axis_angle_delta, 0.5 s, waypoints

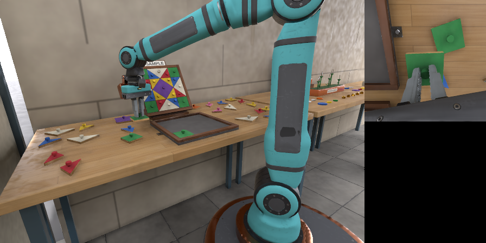R 540 256 88, 0 1 -100, -5 100 1, 15. Camera -183 603 286, 75 -60 -29, -63 -77 -4

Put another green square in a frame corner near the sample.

position: 1.2 -12.4 -2.1; rotation: -0.37 0.11 -0.92 1.6; gripper: 1.2
